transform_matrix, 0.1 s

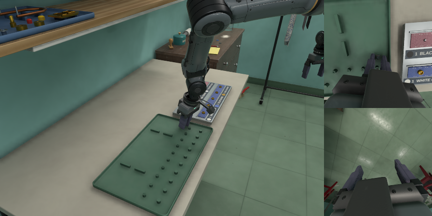R 527 -268 75, 0 0 -100, 0 -100 0, 94. L 312 550 22, 17 13 -98, 58 -81 0, 20. Base. Camera -502 835 627, 83 -19 -52, -23 -97 -1
right matrix: 1.000 0.000 0.000 0.527 0.000 -1.000 0.000 -0.268 0.000 0.000 -1.000 0.075; gripper: 0.094
left matrix: 0.795 0.581 0.173 0.312 0.567 -0.814 0.129 0.550 0.216 -0.005 -0.976 0.022; gripper: 0.020
base: 0.000 0.000 0.000

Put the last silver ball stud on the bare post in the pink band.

left matrix: 0.796 0.581 0.173 0.312 0.566 -0.814 0.129 0.550 0.215 -0.005 -0.976 0.025
